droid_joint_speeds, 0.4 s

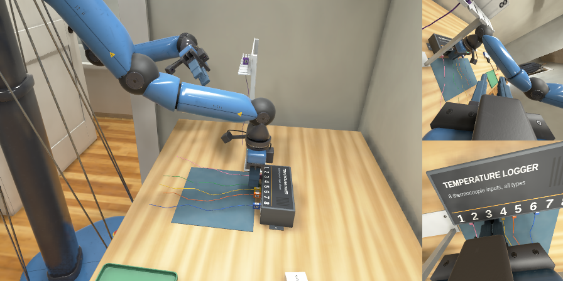R joints 10 27 51 0 -79 10, 570 -299 37, -1 0 -100, -34 -94 0, 7. L joints -14 3 100 73 -76 -24, 453 -93 291, 6 -97 -22, -63 -21 74, 26. Torso joints 804. Base. Camera 301 -1018 609, 17 85 -50, 98 -19 0

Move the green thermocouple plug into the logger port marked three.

[0.01, 0.09, -0.15, 0.00, 0.06, -0.01, 1.00, 0.00, 0.00, 0.00, 0.00, 0.00, 0.00, 0.72, 0.000, 0.000, 0.000, 0.000]
